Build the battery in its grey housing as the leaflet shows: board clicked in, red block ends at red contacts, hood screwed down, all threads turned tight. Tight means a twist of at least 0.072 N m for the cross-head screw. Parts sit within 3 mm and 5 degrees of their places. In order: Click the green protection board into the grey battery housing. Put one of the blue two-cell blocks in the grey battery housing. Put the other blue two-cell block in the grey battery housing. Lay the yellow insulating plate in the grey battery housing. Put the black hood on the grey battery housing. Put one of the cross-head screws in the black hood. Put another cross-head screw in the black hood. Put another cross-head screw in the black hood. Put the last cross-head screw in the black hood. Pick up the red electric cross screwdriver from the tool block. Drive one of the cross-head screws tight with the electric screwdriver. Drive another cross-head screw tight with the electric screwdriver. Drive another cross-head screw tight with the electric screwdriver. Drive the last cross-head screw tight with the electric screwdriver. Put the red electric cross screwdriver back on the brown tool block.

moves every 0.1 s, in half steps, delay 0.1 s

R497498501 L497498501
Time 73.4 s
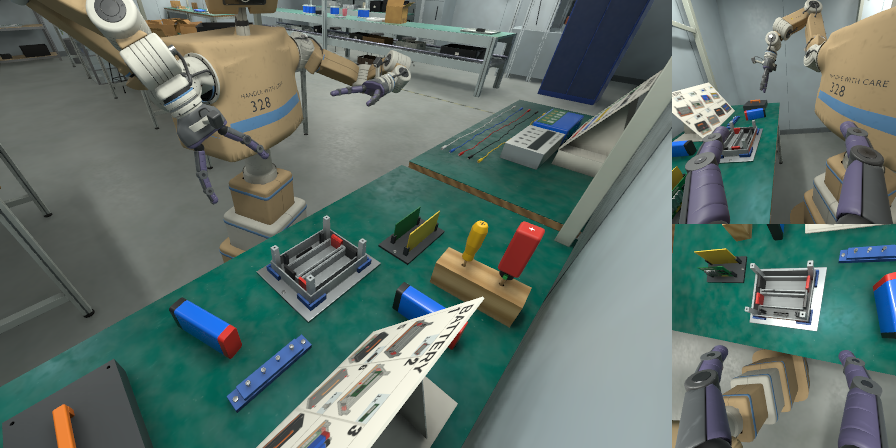C540 R447581389543590502440530426126t500426646i500574647e366496406 L511570489429507430430502571126t500575646i500426647e528579583

R500496500501502498500
R503492493502506495500
R510484478507514490500e489516484
R517476462511526485500e483530473
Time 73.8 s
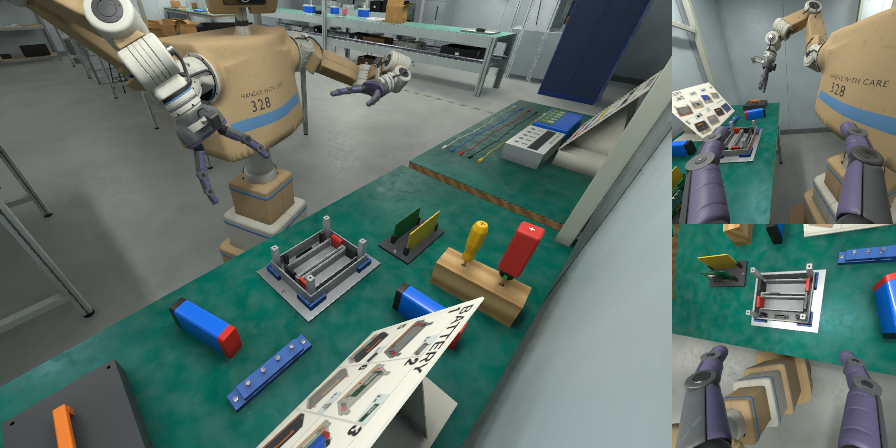C540 R448580388546589502438533429126t500426646i500574647e365496405 L511570489429507430430502571126t500575646i500426647e528579583

R522472444518536479500e477544464
R524470432527544475500e476558456
R525468419535550470500e474570449
R527472409542556468500e481582444
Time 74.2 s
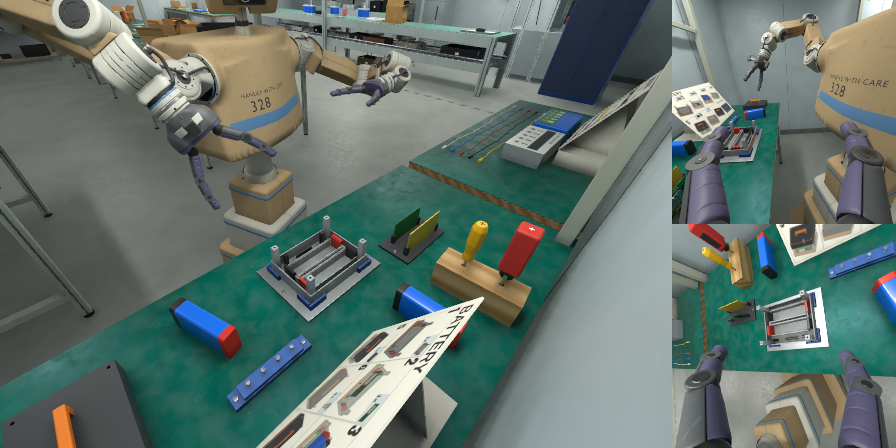C540 R454574374560580501429555456126t500426646i500574647e360506398 L511570489429507430430502571126t500575646i500426647e528579583

R529484405550560470500e493592438
R533498405561560470500e508602433
R541512411569556473500e525604433
R553526419575554478500e548602431
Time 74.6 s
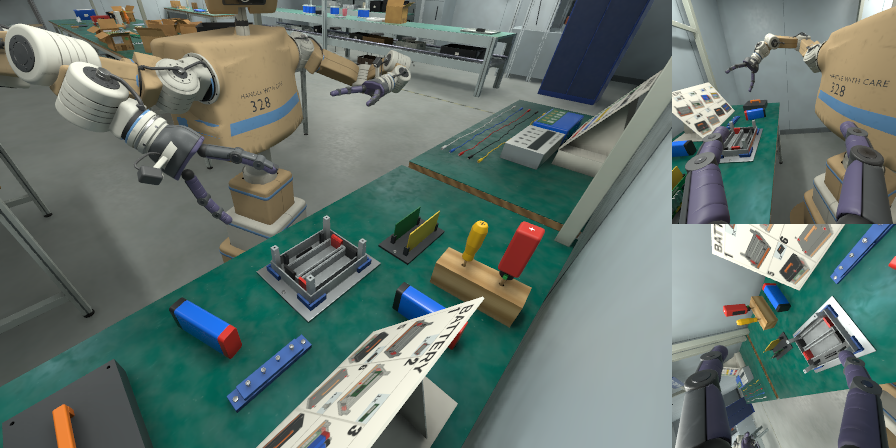C540 R461572353577563502437576516126t500426646i500574647e358526385 L511570488429507430430502571126t500575646i500426647e528579583

R568536434579548485500e566594435
R586540455580544492500e589580441
R601542475580538498500e604568448
R612536493577532503500e620552457
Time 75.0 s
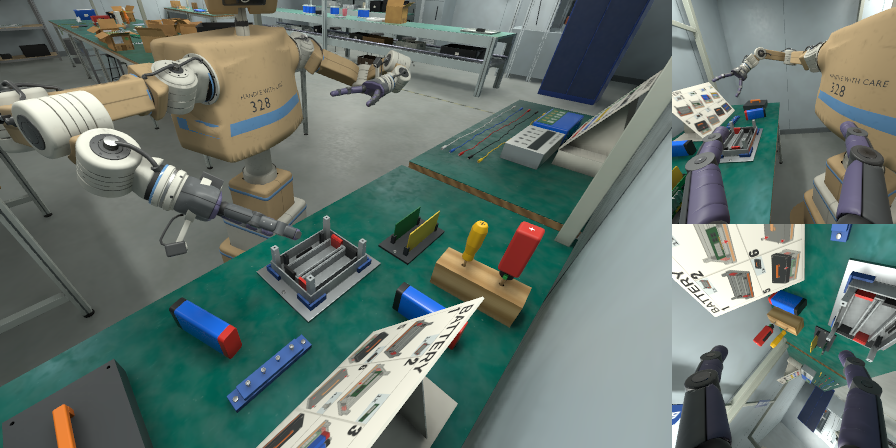C540 R478580340584553509460552575126t500426646i500574647e371546371 L511570488429507430430502571126t500575646i500426647e528579583

R616526510571528512500e631530470
R614510524563524517500e630504483
R608500532553522519500e623484493
R598486536546520520500
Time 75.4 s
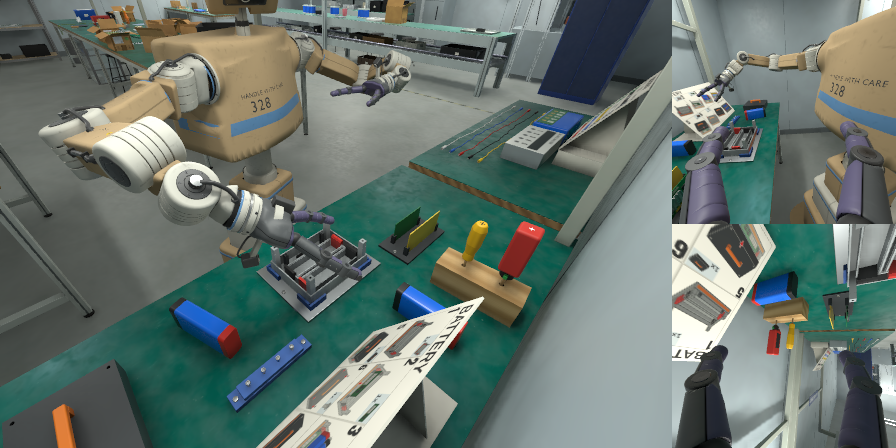C540 R503586342582553521474502597126t500426646i500574647e398553364 L511570488429507430430502571126t500575646i500426647e528579583

R584476537537520521500
R571470538529518519500
R557466534521516518500e578456521
R544466528515514515500
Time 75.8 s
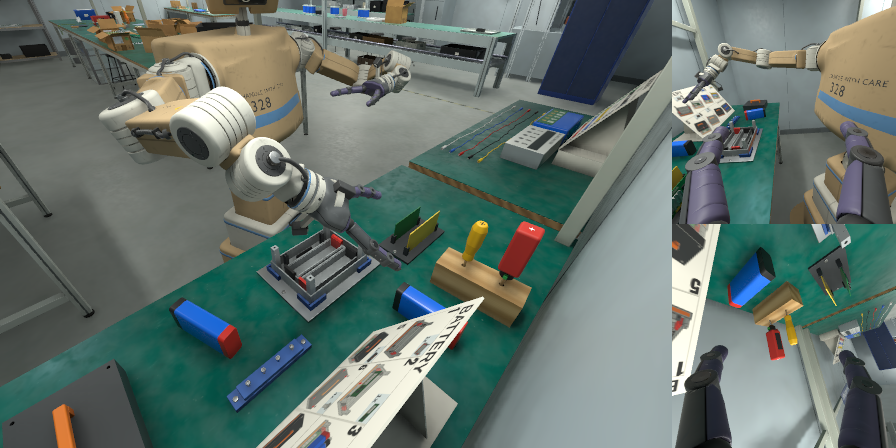C540 R521581350577559525489473596126t500426646i500574647e421546367 L511570488429507430430502571126t500575646i500426647e528579583

R532468523510514511500
R521476518508510508500
R510484511505506504500
hold
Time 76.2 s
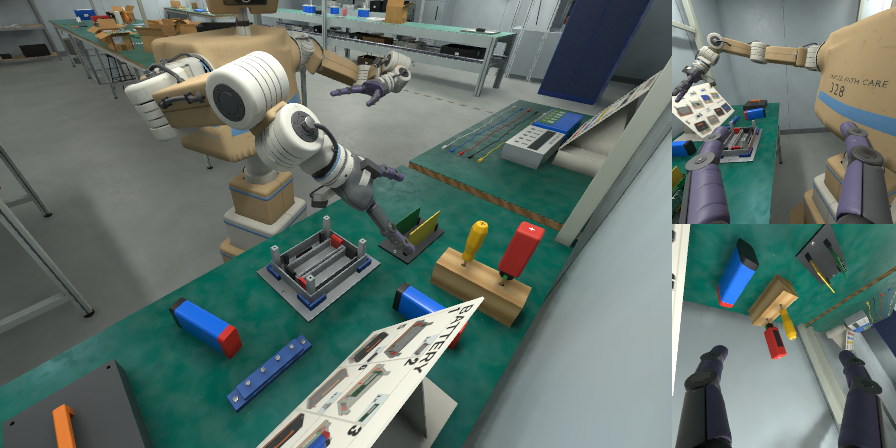C540 R527576353574563523500465594126t500426646i500574647e431539371 L511570489429507430430502571126t500575646i500426647e528579583

hold
hold
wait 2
R495496507
R494496508
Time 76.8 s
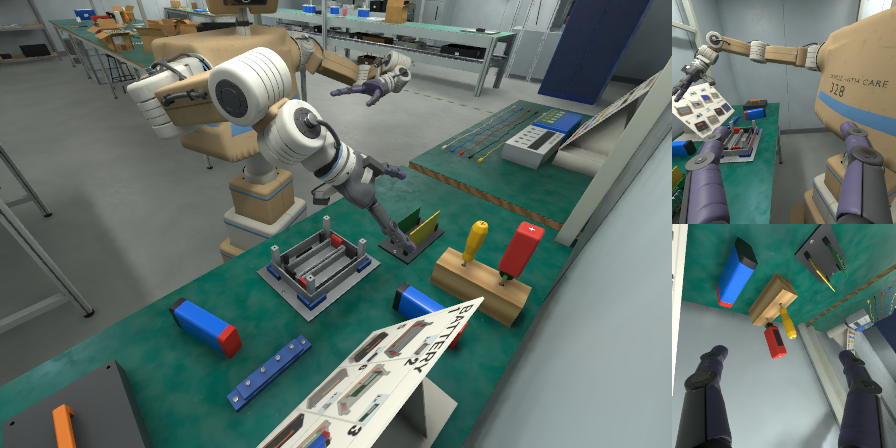C540 R528576353574563523501465594126t500426646i500574647e432538372 L511570489429507430430502571126t500575646i500426647e528579583

hold
hold
hold
R500500511504504502500t500510500i500490500 L503500493504500495500t500489500i500511500
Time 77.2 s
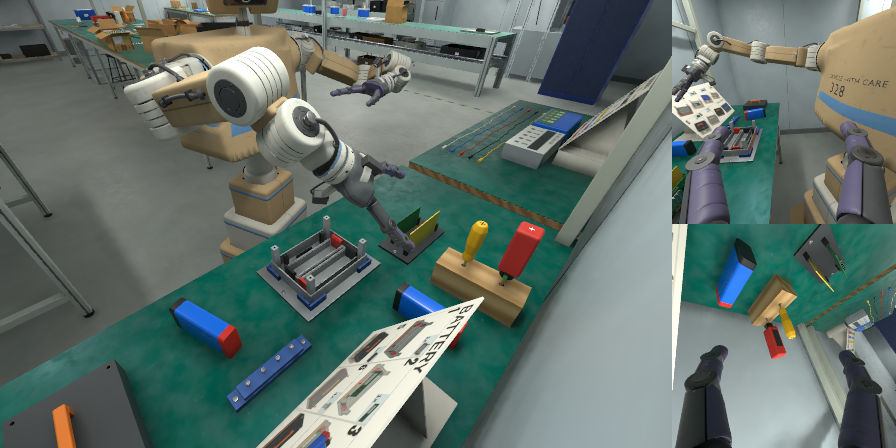C540 R527575354574563523501465594126t500426646i500574647e431539371 L511570489429507430430502571126t500575646i500426647e528579583

R502504516511508505500t500512500i500488500 L510504478511498490500t500488500i500512500
R506510522518512508500t500511500i500489500 L519508458516496483500t500489500i500511500
R509512530522516510500t500508499i500490499 L524510445522496479500t500492499i500510499
R509516534523516512500t500506500i500489500 L527512440525496478500t500494500i500511500e529428434
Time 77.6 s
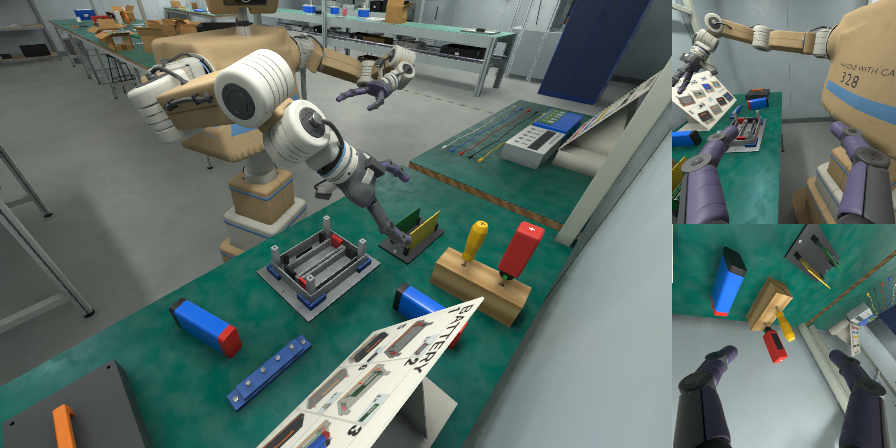C540 R529577357573564524509456589106t500438646i500561647e432540371 L514572482431519430429502571107t500562646i500439647e531574578

R506516536525518513500t500505500i500489500 L526514435526494476500t500495500i500511500e525418434
R508516536526518511500t500506500i500488500 L528514436526494476500t500494500i500512500e514416429
R508516536526518511500t500507500i500489500 L528514436527494475500t500493500i500512500e506416417
R509516534525518513500t500508500i500489500 L528514436526494476500t500492500i500512500e498416411
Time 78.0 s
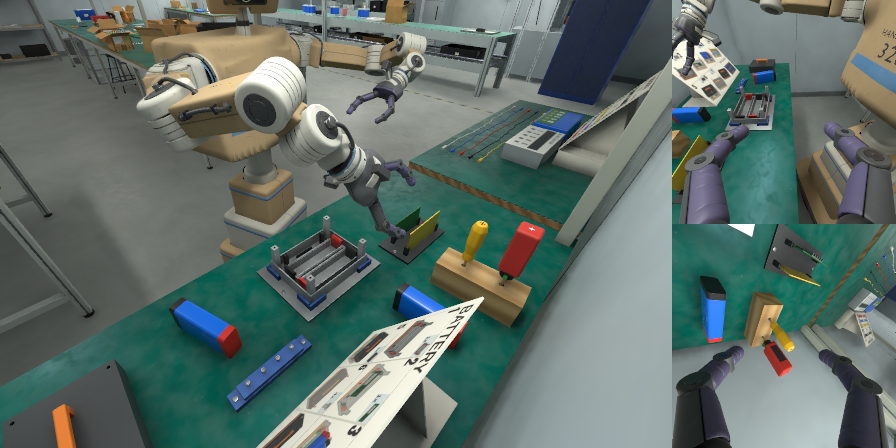C540 R531582364571566526525442577085t500446646i500547647e434543372 L521577467438543435428500569085t500554646i500453647e536558563

R511516535525518513500t500508500i500488500 L527512440526492476500t500492500i500512500e486418413
R511516535525518513500t500508500i500488500 L520508454520494480500t500492500i500505500e480436426
R508516536525518513500t500508500i500488500 L513504471513496486500t500492500i500505500
R509516539524520515500t500508500i500488500 L506502487508496492500t500492500
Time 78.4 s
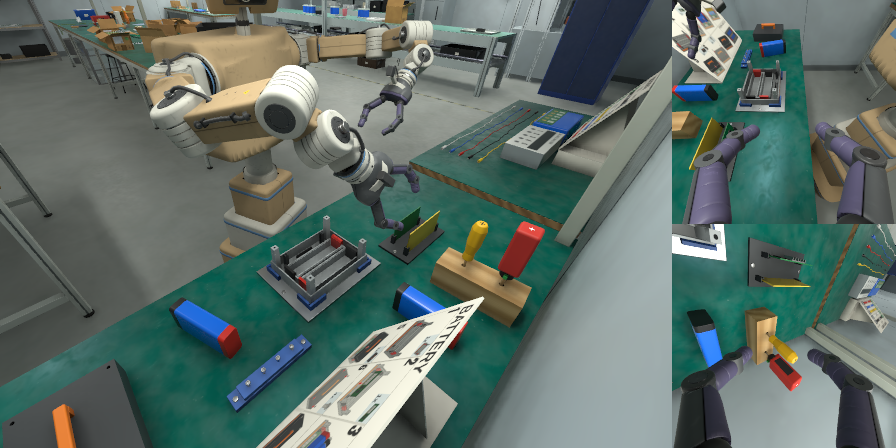C540 R534586371568568529542432560061t500456646i500534647e437546373 L527580456448562442425500567064t500544646i500464647e534542546

R510514537522518514500t500511500i500487500 Lt500500499
R510516537522518514500t500512500i500489500 Lt500493499i500514498
R509516534522520514500t500512500i500494500 Lt500495500i500501500
R508516536522520514500t500512500i500497500 Lt500491499i500509498
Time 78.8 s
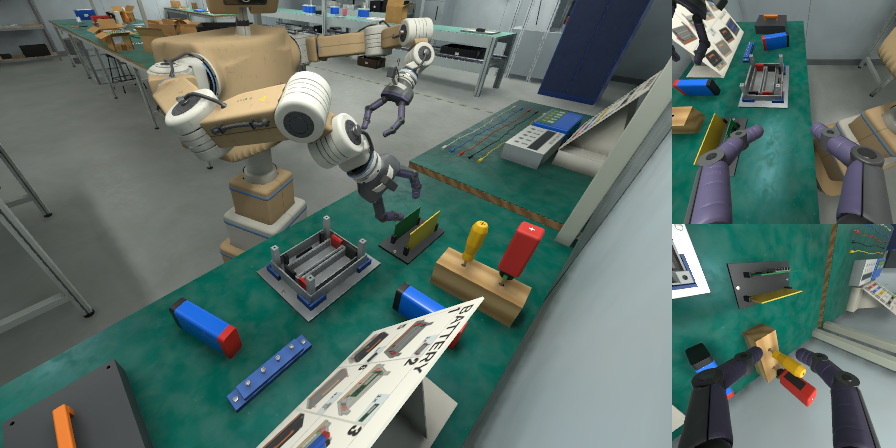C540 R537590378565570532557429541035t500469646i500520647e441549375 L528581454450565442424500566050t500537645i500471646e533539543

R508516536522520514500t500503499i500495498 Lt500499501i500494501
R508516536522520514500t500511496i500482493
R509516534522520514500t500503499i500496499e520502513 Lt500502501
R511516535522520514500t500512497i500488495e522500514 Li500497500
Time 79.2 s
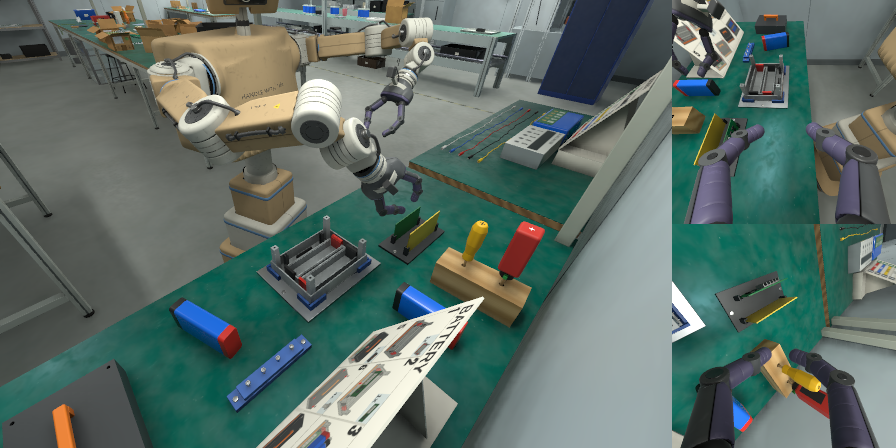C540 R539594385562571534570431518013t500480644i500510643e445552377 L527581454450565442424500566050t500534646i500468647e533539543

R511514535521520516500t500500502i500510503
R508516536521520516500i500509503
R509516534520520515500
R508516536520520515500
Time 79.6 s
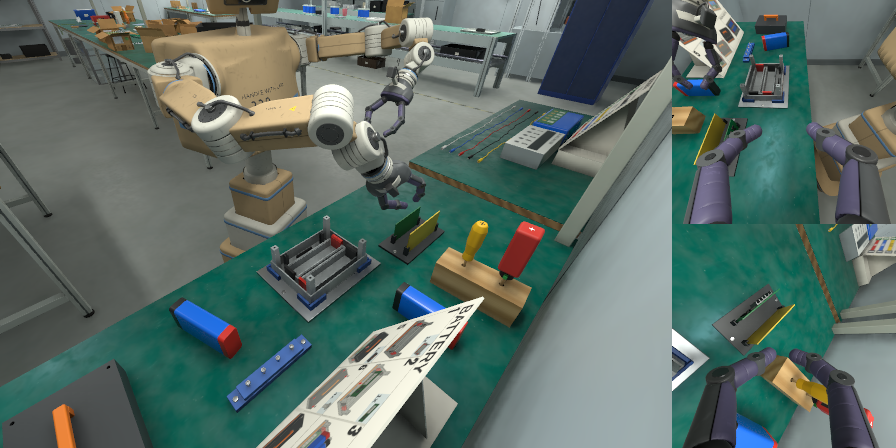C540 R542598392559572537579438496016t500482646i500515646e449553380 L528581454450565442424500565052t500535646i500466647e533539543

R508516536521520516500
R509518534521522518500
R509516534519522517500
R509516534519520517500
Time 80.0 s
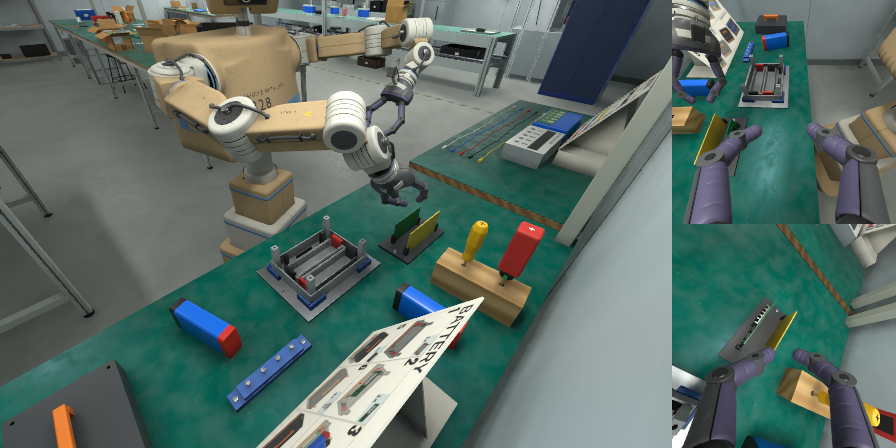C540 R544603399555574539583451474019t500481646i500518646e454554385 L528581454450565442424500565052t500535646i500466647e533539543

R509518534519520517500
R507520534519522517500
R505520533519522517500
R506520531517522516500
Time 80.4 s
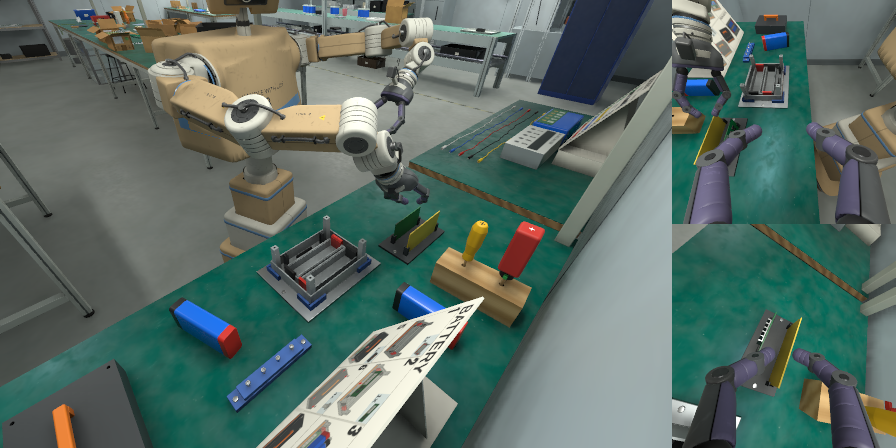C540 R547608406552575542583468455019t500481646i500518646e459555391 L528581454450565442424500565052t500535646i500466647e533539543

R506522531517522516500e526496531
R504524530516522518500e525492537
R501524527516522518500e531490549
R501528522517522516500
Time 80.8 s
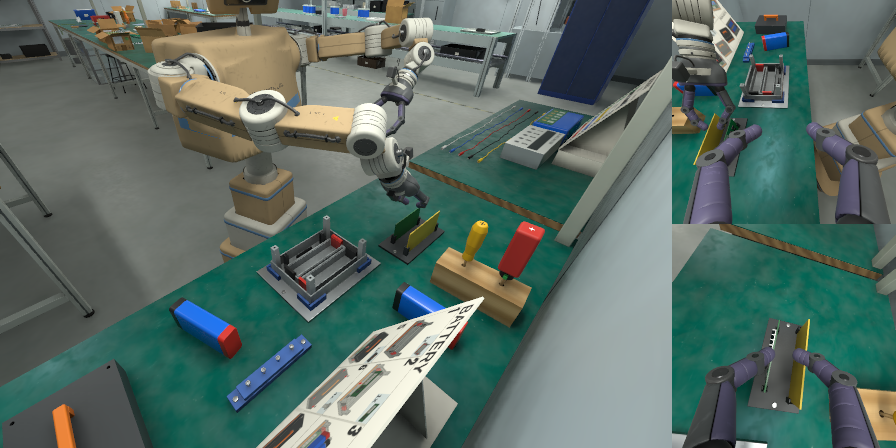C540 R549613411548576543577486438019t500481646i500518646e464555397 L528581454450565442424500565052t500535646i500466647e533539543

R499528517517520516500
R496522509509512510500
R493518506502506505500
R491512505
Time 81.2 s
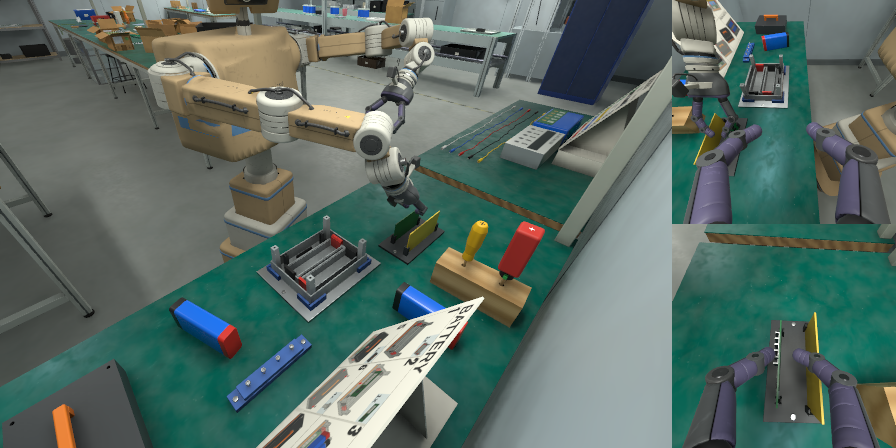C540 R551620414546577545570500429019t500481646i500518646e468554406 L528581455450564442424500566052t500535646i500466647e533539543

hold
hold
hold
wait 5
L492496503
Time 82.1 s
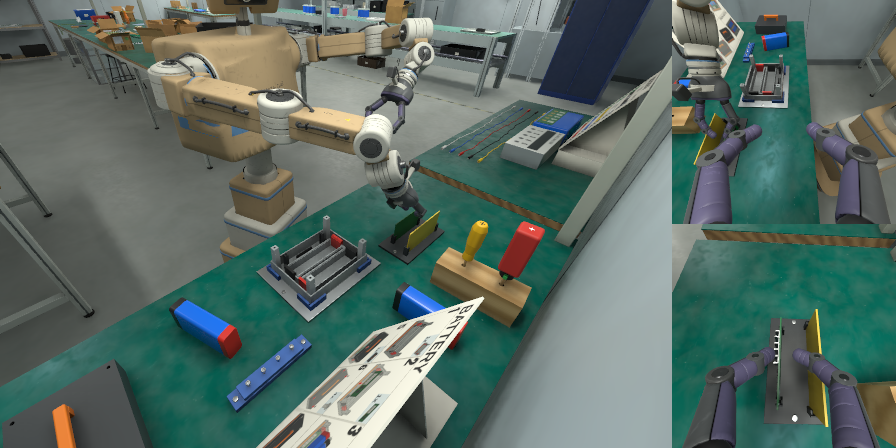C540 R551621414546577545570500428019t500481646i500518646e469555406 L528581455450564442424500565052t500535646i500466647e533539543

hold
hold
hold
R489500506503500499500
R485502509e491512485 L495498502
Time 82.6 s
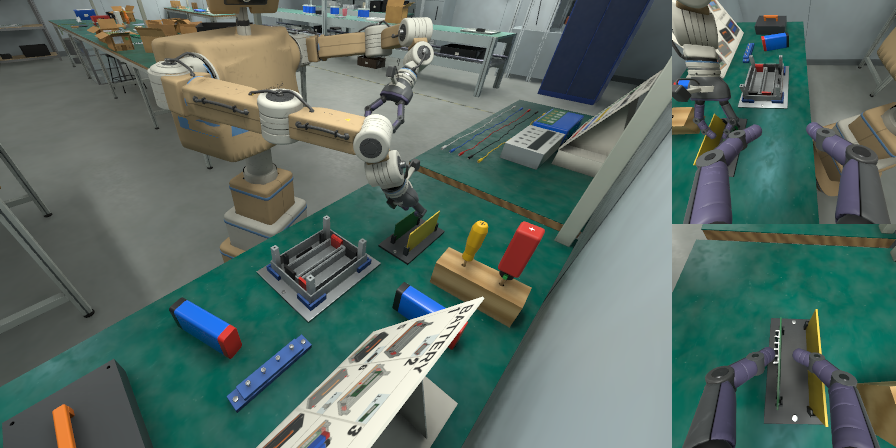C540 R550621414546577545570500428019t500481646i500518646e469555406 L527580455450564442424500566052t500535646i500466647e533539543

R486506507e492512483
R489510506e496512494
R491514505e499512502
R491518505t500505500i500495500
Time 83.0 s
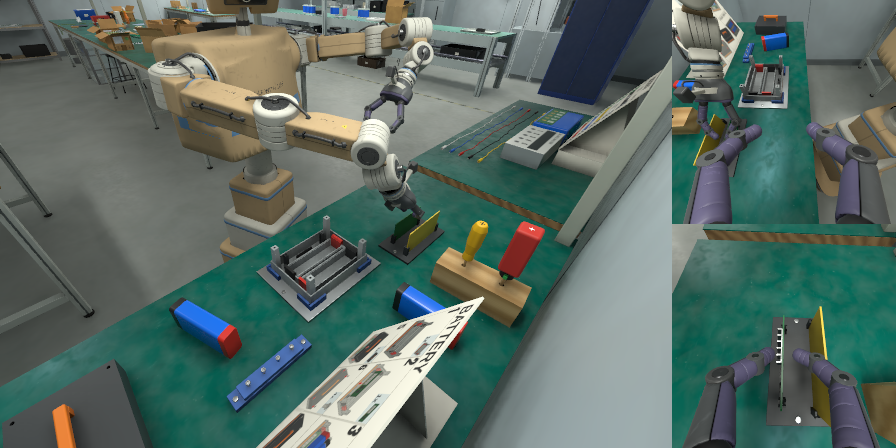C540 R550623414546576546570501428019t500481646i500518646e467558404 L527580454450564442424500565052t500535646i500466647e533539543

R491516505
R492512503i500495500
R494504504t500505500i500495500
Ri500495500
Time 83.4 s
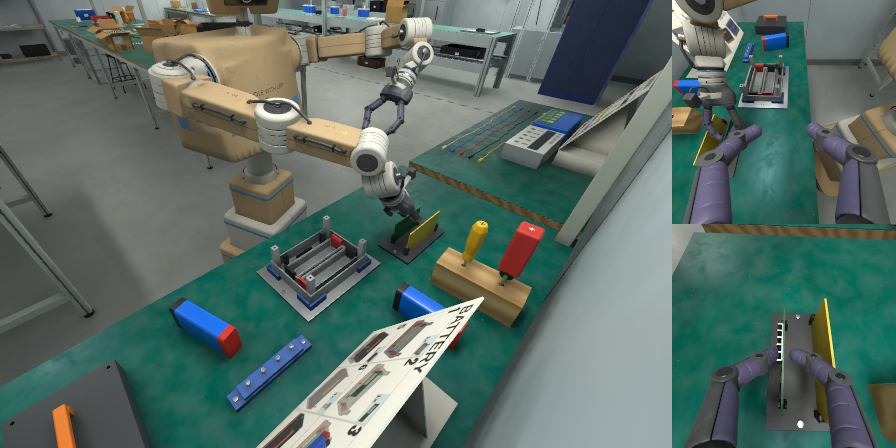C540 R549627415546576546570501429012t500486646i500514647e467560404 L527580455450564442424500565052t500535646i500466647e533539543

Rt500504500i500495500
Rt500505500i500495500
Ri500495500
R491496505i500498500
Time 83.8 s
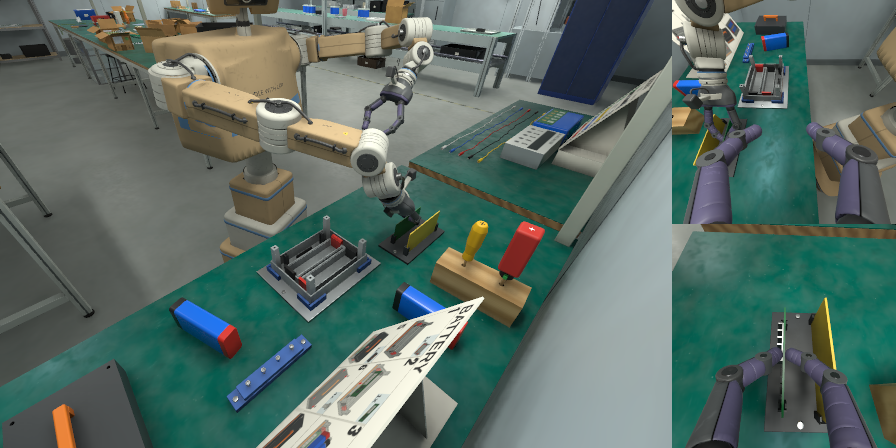C540 R550627414546576546570501428001t500491646i500508647e467560405 L527580455450564442424500566052t500535646i500466647e533539543

Rt500509495i500484492
Rt500520488i500469480
Rt500527482i500461470
Ri500462471
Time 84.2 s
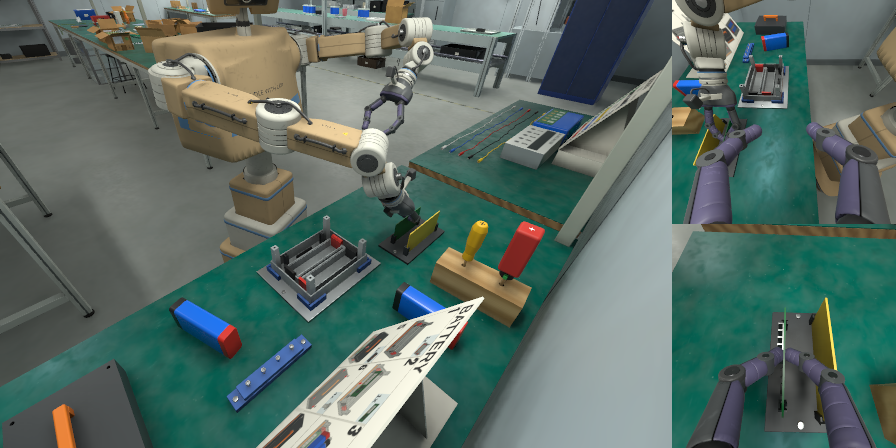C540 R550627415546576546570501428000t500493646i500506646e467560405 L527580455450564442424500565052t500535646i500466647e533539543

Rt500528482i500462472
hold
R493494501
R493488501
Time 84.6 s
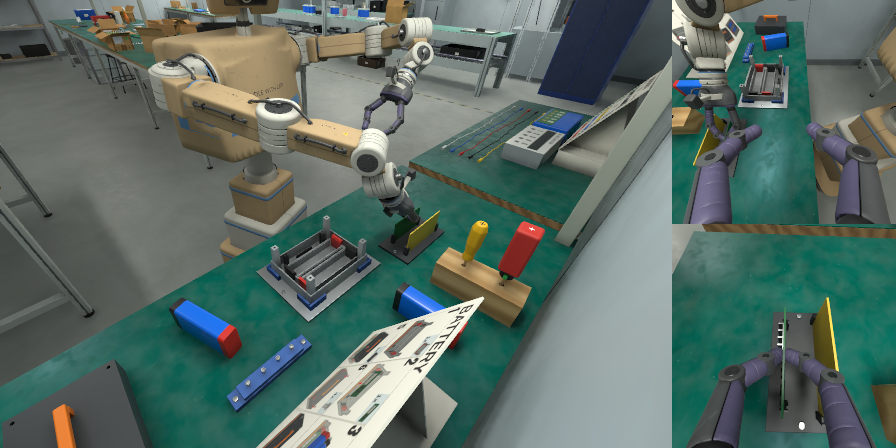C540 R549627415546576546570501429000t500493646i500506646e467560405 L527580455450564442424500565052t500535646i500466647e533539543

R495480502
R495468502498500499500
R493458501
R492448503
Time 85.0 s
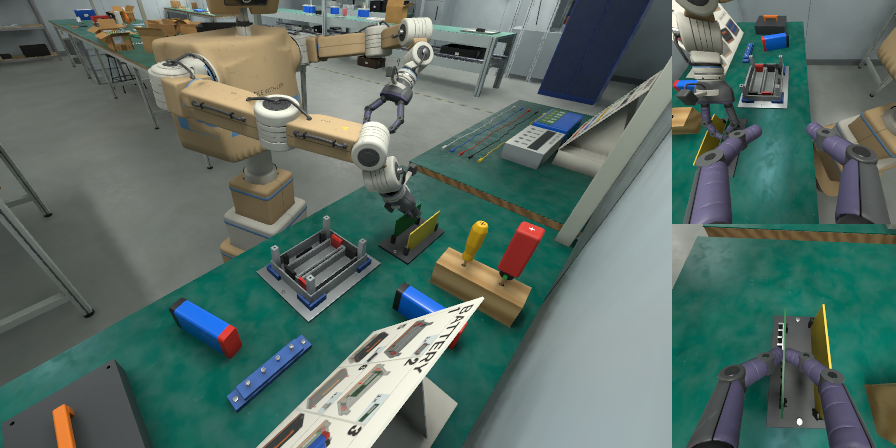C540 R549624415546576546570501429000t500493646i500506646e467558404 L527580455450564442424500566052t500535646i500466647e533539543

R494438504
R490432502e489468484
R484426502e482468472
R460424496e463480444
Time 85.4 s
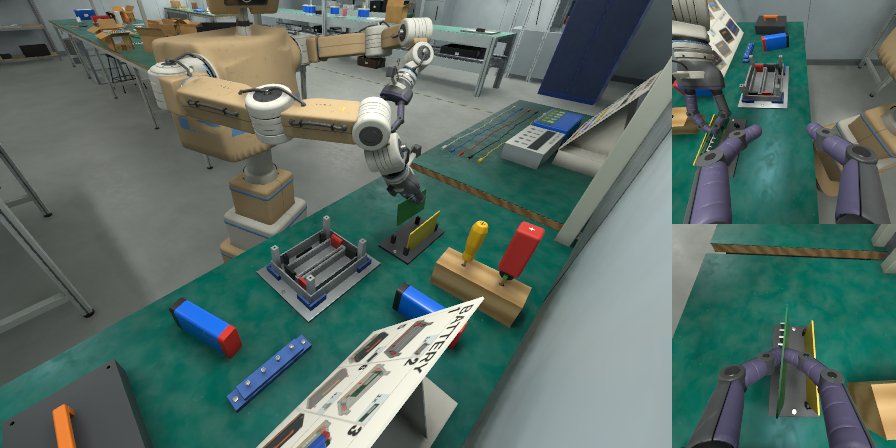C540 R550612414546576545570500429000t500493646i500505646e466552400 L527580455450564442424500566052t500535646i500466647e533539543

R438424488e443486427
R414440477e426492415
R397462472e413498416
R391482469504498502500e405500428
